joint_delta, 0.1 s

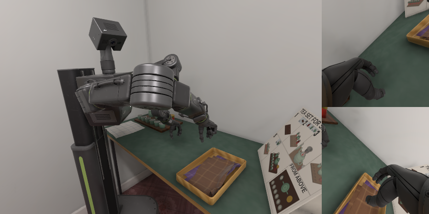R joints 105 40 -121 112 66 -33 42, 508 -74 143, 1 1 -100, 71 70 2, 40, tips 12 13 104, 20 66 105, 5 66 105, -9 34 55, -18 33 50. L joints 113 -1 -137 127 74 -77 172, 366 76 82, 0 1 -100, -71 -71 -1, 40, tips 12 -13 104, 20 -66 105, 5 -66 106, -8 -34 55, -18 -33 50. Torso joints 687. Base. Camera 369 -721 483, -9 96 -27, 99 8 -6

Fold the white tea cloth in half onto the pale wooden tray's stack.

R501500500500501500499501t500500500m500500500l500500500 L482500496493486494505501t500501500r500500499l500500499 B500500500
